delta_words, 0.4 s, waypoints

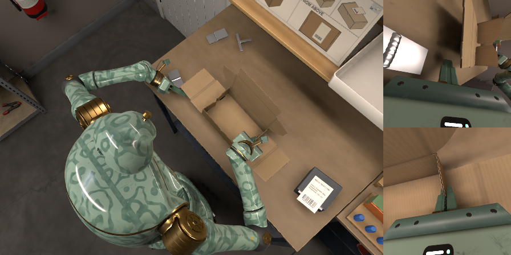R 120 1199 381, 38 78 49, 62 18 -76, 2. L -178 1196 613, 76 60 -25, 32 -68 -66, 0. Base. Camera 1225, -11 93 35, 99 12 0

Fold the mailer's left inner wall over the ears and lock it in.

R down 7 tipaway 0 close 2 L right 38 up 17 near 43 tipnear 7 cw 3 tipright 4 B500500500
